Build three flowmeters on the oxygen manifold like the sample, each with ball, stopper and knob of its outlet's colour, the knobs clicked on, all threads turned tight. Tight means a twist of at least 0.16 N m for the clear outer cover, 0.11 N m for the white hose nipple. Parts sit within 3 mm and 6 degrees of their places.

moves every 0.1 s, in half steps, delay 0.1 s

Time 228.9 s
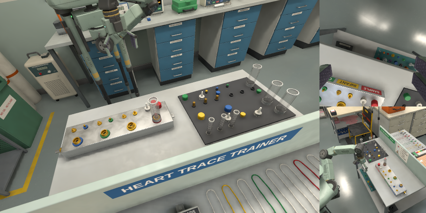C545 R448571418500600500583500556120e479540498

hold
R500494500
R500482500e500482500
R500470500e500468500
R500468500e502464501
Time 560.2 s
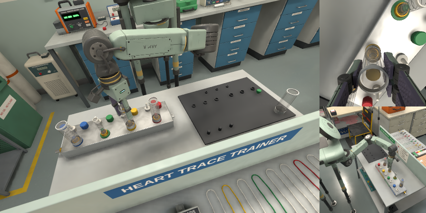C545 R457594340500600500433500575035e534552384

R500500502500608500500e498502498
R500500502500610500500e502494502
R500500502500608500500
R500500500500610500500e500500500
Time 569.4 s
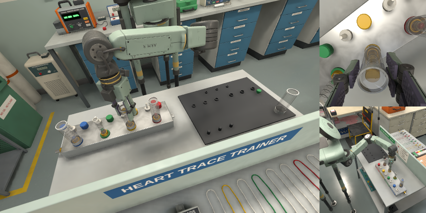C545 R457594341500600500597500477044e534550385

R500500500500386500500
R500500500500388500500e499482508
R500500500500386500500e502498502
R500500500500386500500e502498502
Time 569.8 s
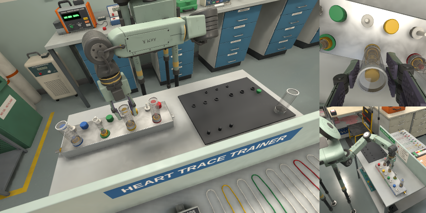C545 R457594341501600500589499546044e533543388

R500500500500388500500e502502500
R500500500500388500500
R500500500500386500500e502504498
R500498500500384500500
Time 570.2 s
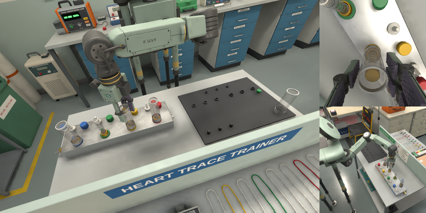C545 R457594341500600500527500596044e533543388

R500500500500388500500e502506498
R500500500500388500500e504506501
R500500500500386500500e500500500
R500500500500386500500e500502500
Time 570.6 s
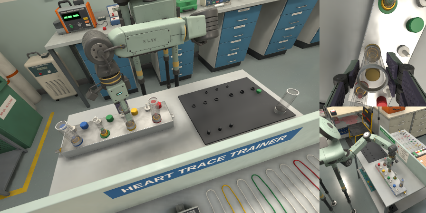C545 R457594341500600500439500579044e534544388

R500500500500386500500
R500502500500386500500e500504498
R500498500500386500500e502500500
R500500500500386500500e500504498
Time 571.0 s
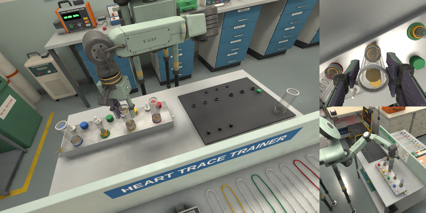C545 R458594341500600500400500509044e534543388

R500500500500388500500e500500500
R500500500500388500500e498496500
R500500500500388500500e498502498
R500500500500394500500
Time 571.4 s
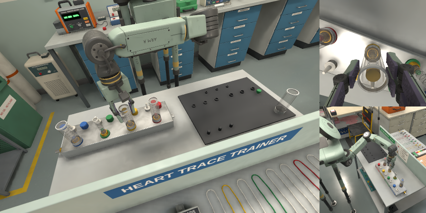C545 R457594341500600500425500434044e534543388

R500500500500432500500
R500500500500472500500
hold
R500500500500500500486
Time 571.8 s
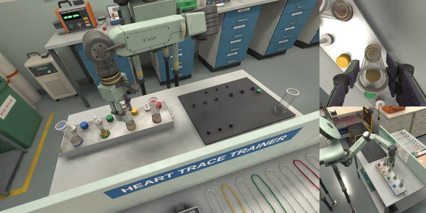C545 R457594341500600500467500405044e533542389

hold
hold
hold
hold
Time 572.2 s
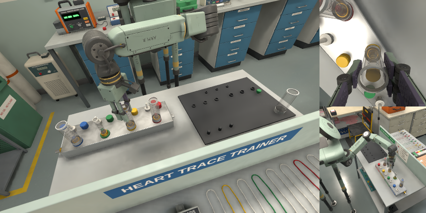C545 R457594341500600500468500405035e533541389

hold
R500500500500508500493
R500500500500546500500e502522490
R500500500500588500500
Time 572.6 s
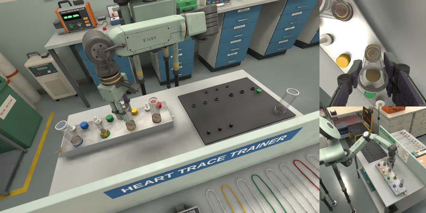C545 R457594341500600500467500406035e533542389

R500500500500608500504
R500502500500612500500
R500502500500612500500
R500502500500614500500
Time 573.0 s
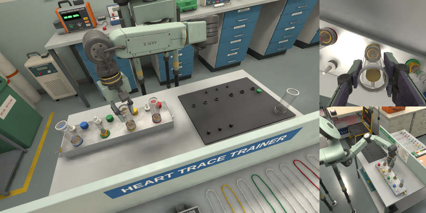C545 R457594341500600500413500450035e534548386

R500500500500614500500
R500500500500616500500e498504498
R500502500500616500500
R500502500500614500500e500506498
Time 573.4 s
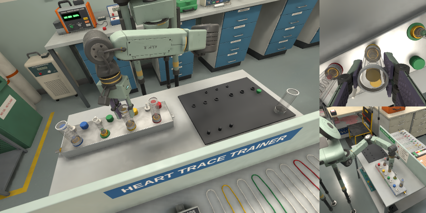C545 R457594340500600500404500530035e534552385

R500502500500614498500e498496500
R500502500500614500500
R500502500500614500500e500496502
R500500500500612500500e498492502
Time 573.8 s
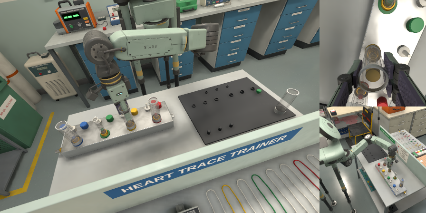C545 R457594340500600500457500590035e534553384

R500500500500616500500
R500500500500614500500e498502498
R500500500500612500500e500494502
R500502502498614500500
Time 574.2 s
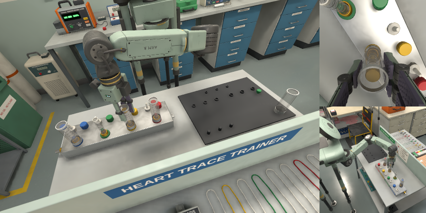C545 R457594340500600500537500593035e534553384

R500502500498614500500e500500500
R500500500500612500500e502494502
R500500500500616500500
R500500500500616500500e502496502
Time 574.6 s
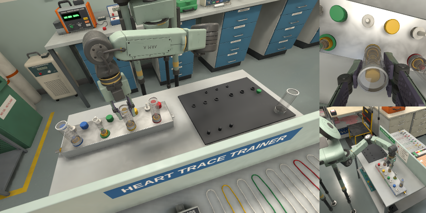C545 R457595341500600500593500538035e534552385

R500500500500612500500
R500502500500604500500e500508498
R500500500500570500500
R500500500500526500500
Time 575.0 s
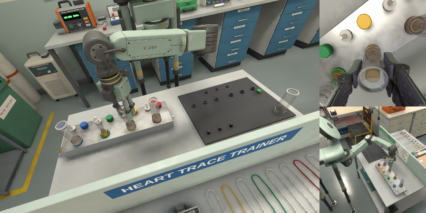C545 R457595341500600500591500459035e534553384

hold
hold
R500500500500500500510
R500500500500500500509
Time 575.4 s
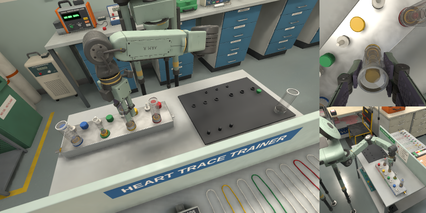C545 R457595341500600500586500448035e534554384

hold
hold
R500500500500492500500
R500500500500454500500
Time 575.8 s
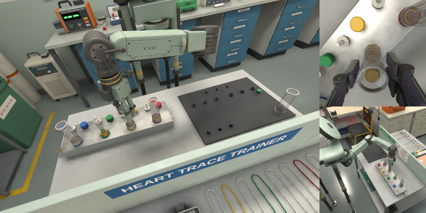C545 R457595341500600500586500448044e534554384

R500500500500414500500
R500500500500392500500
R502500500500386500500
R500500500500386500500
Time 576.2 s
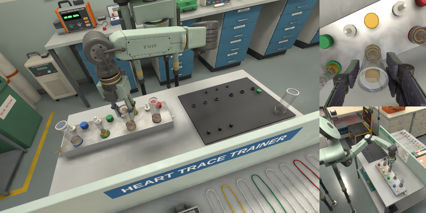C545 R457595341500600500600500497044e534550385

R500500500500388500500
R500500500500386500500
R500500500500386500500e501492504
R500500500500388500500
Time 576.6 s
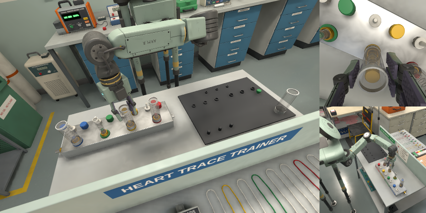C545 R457595341500600500570500572044e533544388

R500500500500386502500e502508498
R500500500500386500500
R500500500500386500500e502506498
R500498500500386500500e500504498
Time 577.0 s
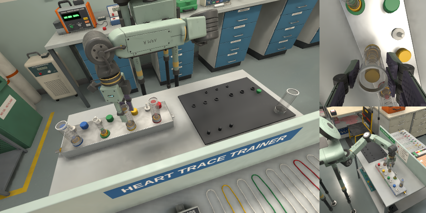C545 R457595341500600500496500600044e534544388

R500500500500388500500e502500500
R500500500500386500500e500502500
R500500500500386500500
R500502500500388500500e500496502
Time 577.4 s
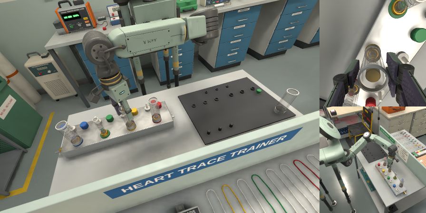C545 R457595341500600500424500565044e534544388

R500500500500386500500e502500500
R500500500500388500500e500500500
R500500500500386500500e500504498
R500500500500386500500e500504498
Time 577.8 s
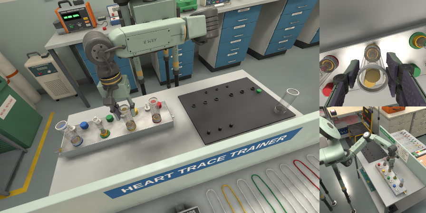C545 R457595341500600500401500489044e534543388

R500500500500386500500e501508496
R500500500500386500500
R500500500500392500500e499492504
R500500500500434500500
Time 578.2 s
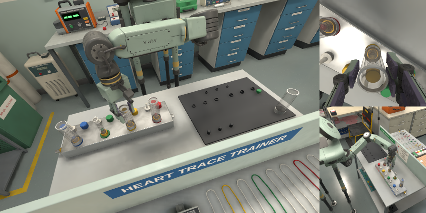C545 R457595341500600500441500419044e534543388

R500500500500472500500
hold
R500500500500500500486
hold
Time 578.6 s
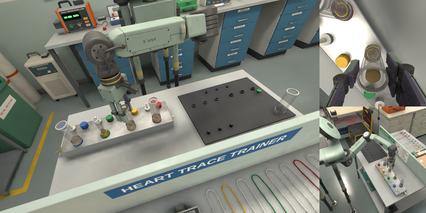C545 R457595341500600500468500405044e534543389

hold
hold
hold
hold
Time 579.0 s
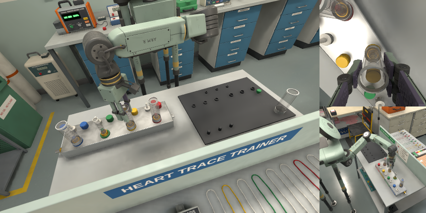C545 R457595341500600500468500405035e534543388

R500500500500508500493
R500500500500544500500
R500500500500584500504e502532486
R500500500500604500500
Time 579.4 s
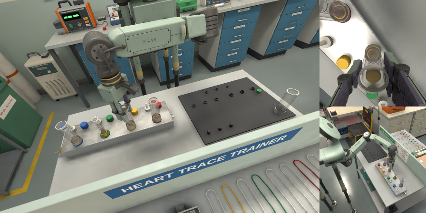C545 R457595341500600500456500410035e534544388

R500500500500610500500
R500500500500608500500
R500500500500608500500
R500500500500608500500
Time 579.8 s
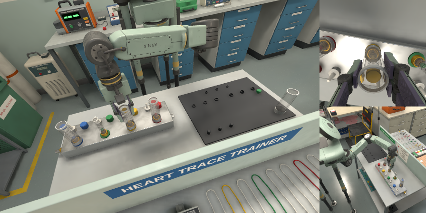C545 R457595341500600500410500457035e534551385

R500500500500608500500e500500500
R500500500500608500500
R500500500500608500500e498504498
R500500500500610500500e500494502
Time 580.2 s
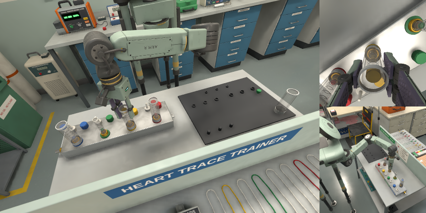C545 R458595341500600500409500542035e534553385

R500500500500608500500
R500500502500610500500e498504498
R500500502500610500500e500494502
R500500502500610500500
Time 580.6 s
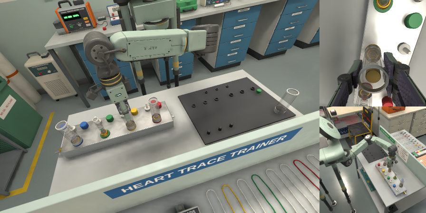C545 R457595340500600500456500590035e534553384

R500500502500608500500e500506498
R500500502500608500500e500494502
R500500502500610500500
R500500502500608500500e500506498
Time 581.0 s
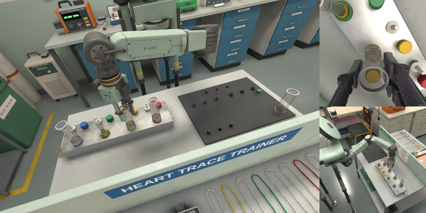C545 R457595340500600500543500590035e534553385

R500500502500610500500e502494502
R500500502500610500500
R502500500500604500500e500508498
R502500500500588500500e501494504
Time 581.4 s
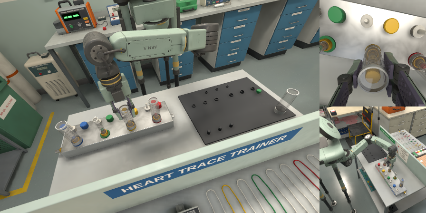C545 R457595340500600500594500535035e534553384

R502500500500568500500e501486506
R502500500500558500500
R502500500500558500500
R502500500500558500500
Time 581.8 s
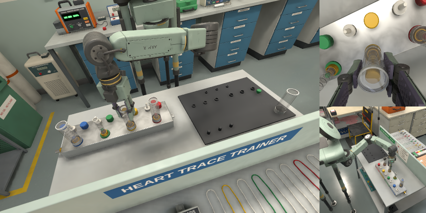C545 R457595341500600500598500482035e534552385

R500500500500554500500
R500500500500534500500
R500500500
R500500500500506500500
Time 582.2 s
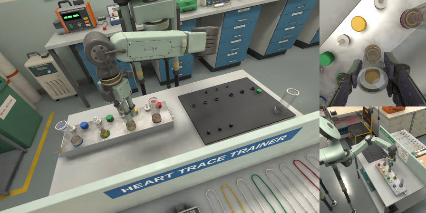C545 R457595341500600500587500451035e534555384

hold
hold
R502500500500502500513
hold
